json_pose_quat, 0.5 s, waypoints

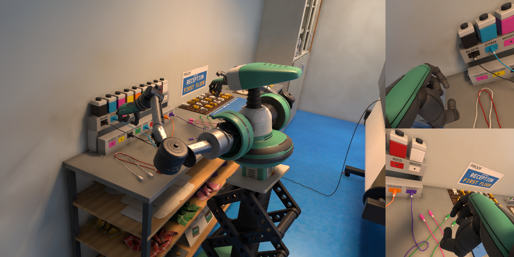R 490 -337 228, 24 11 -96, 89 -42 18, 12, tips 17 28 107, 17 66 108, 6 43 75, -10 41 66, -22 39 60. L 489 341 223, 24 -12 -96, -89 -42 -17, 13, tips 17 -27 107, 17 -67 108, 6 -44 74, -10 -40 66, -21 -39 60. Base. Camera -465 1197 756, 53 -75 -39, -79 -60 9
{"right": {"position": [0.490, -0.337, 0.228], "rotation": [0.020, 0.832, 0.539, 0.131], "gripper": 0.012, "thumb": [0.017, 0.028, 0.107], "index": [0.017, 0.066, 0.108], "middle": [0.006, 0.043, 0.075], "ring": [-0.010, 0.041, 0.066], "little": [-0.022, 0.039, 0.060]}, "left": {"position": [0.489, 0.341, 0.223], "rotation": [0.017, -0.830, 0.541, -0.135], "gripper": 0.013, "thumb": [0.017, -0.027, 0.107], "index": [0.017, -0.067, 0.108], "middle": [0.006, -0.044, 0.074], "ring": [-0.010, -0.040, 0.066], "little": [-0.021, -0.039, 0.060]}, "base": [0.000, 0.000, 0.000]}

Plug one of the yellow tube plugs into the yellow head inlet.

{"right": {"position": [0.490, -0.339, 0.227], "rotation": [0.019, 0.832, 0.539, 0.132], "index": [0.017, 0.067, 0.108], "little": [-0.021, 0.039, 0.060]}, "left": {"position": [0.489, 0.339, 0.224], "rotation": [0.018, -0.830, 0.541, -0.134], "thumb": [0.017, -0.027, 0.106], "index": [0.017, -0.067, 0.107], "ring": [-0.010, -0.040, 0.065], "little": [-0.021, -0.039, 0.059]}, "base": [-0.003, 0.022, 0.013]}
